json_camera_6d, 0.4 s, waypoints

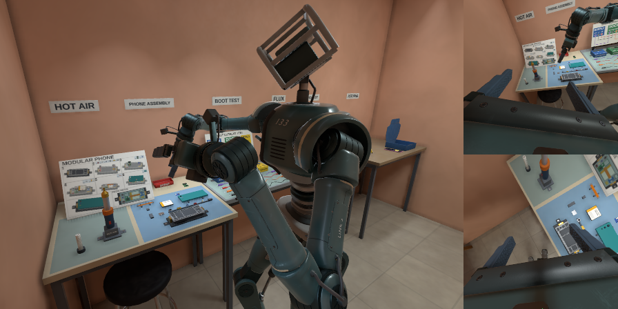R -248 59 932, -42 89 16, -25 -29 92, 110. L -120 13 539, -60 2 80, 77 27 57, 110. Base. Camera 637, 0 -96 -29
{"right": {"position": [-0.248, 0.059, 0.932], "rotation": [-0.870, -0.348, -0.348, -0.255, -0.288, 0.923], "gripper": 0.110}, "left": {"position": [-0.120, 0.013, 0.539], "rotation": [0.205, -0.962, 0.180, 0.774, 0.272, 0.572], "gripper": 0.110}, "base": [0.000, 0.000, 0.000]}

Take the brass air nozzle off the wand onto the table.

{"right": {"position": [-0.248, 0.059, 0.933], "rotation": [-0.870, -0.349, -0.348, -0.255, -0.287, 0.923], "gripper": 0.110}, "left": {"position": [-0.120, 0.013, 0.540], "rotation": [0.206, -0.962, 0.180, 0.774, 0.272, 0.572], "gripper": 0.110}, "base": [0.114, 0.012, -0.036]}
